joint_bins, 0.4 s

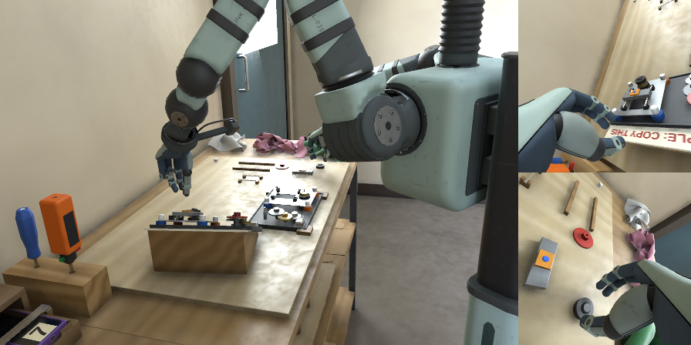R joints 97 33 63 72 40 7 -55, 648 -219 48, -3 1 -100, 99 11 -3, 37, tips 13 14 104, 20 64 105, 5 64 105, -8 33 55. L joints 165 10 -55 133 -36 -5 -42, 367 400 201, -1 -1 -100, -100 0 1, 20, tips 12 -23 104, 20 -56 106, 5 -55 105, -8 -34 55. Torso joints 685. Base. Camera -397 737 527, 77 -53 -35, -58 -81 -6

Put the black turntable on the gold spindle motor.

120 127 125 124 119 130 126 117 128 128 128 128 128 128 128 128 128 128 128 128 128 128 128 128 128 128 128 64 128 128 128 128 128 128 128 128 128 128 128 128 128 128 128 128
